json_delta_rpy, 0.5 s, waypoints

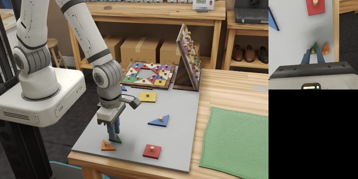R 459 -160 938, 0 0 -100, -7 -100 0, 22. Base. Camera 752 -755 1504, -29 80 -52, 95 31 -5

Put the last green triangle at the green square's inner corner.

{"arm": {"position": {"x": 0.1, "y": 0.0, "z": -0.2}, "grip": 0.00}, "base": {"forward": 0.1, "left": 0.0, "turn_left": 0.0}}
